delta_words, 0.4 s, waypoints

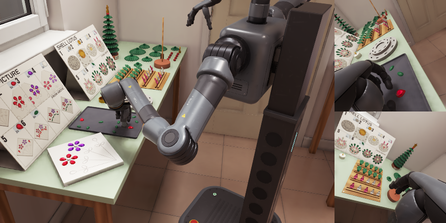R 170 359 1471, 0 100 -1, -83 0 55, 96, tips 17 -13 122, 29 106 123, 6 107 125, -18 107 121. L -151 665 1029, 7 100 0, 2 0 -100, 11, tips 17 -27 108, 26 -65 109, 6 -44 74, -13 -41 67. Camera 1455, 1 50 86, 100 -3 0

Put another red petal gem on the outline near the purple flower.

R up 1 near 1 tipaway 0t500500500 L right 10 down 6 away 12 cw 1 open 1t500500500i500500500m500500500r500500500
